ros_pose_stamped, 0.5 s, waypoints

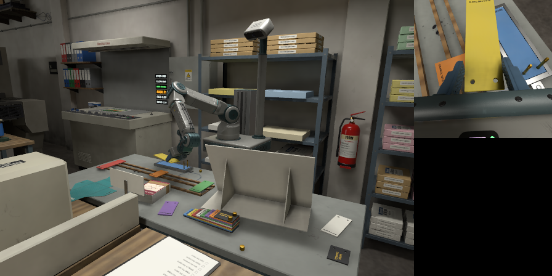R 496 -75 97, -18 -77 -61, -97 23 0, 57. Base. Camera 1503 926 539, -77 -59 -23, -61 79 1
pose: {position: {x: 0.4961, y: -0.0751, z: 0.0971}, orientation: {x: 0.556, y: -0.705, z: 0.273, w: 0.344}}
gripper: {position: 0.0567}
base: {forward: 0.0000, left: 0.0000, turn_left: 0.000}

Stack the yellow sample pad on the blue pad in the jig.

pose: {position: {x: 0.4098, y: -0.0823, z: 0.0888}, orientation: {x: 0.649, y: -0.620, z: 0.321, w: 0.303}}
gripper: {position: 0.0448}
base: {forward: 0.0000, left: 0.0000, turn_left: 0.001}
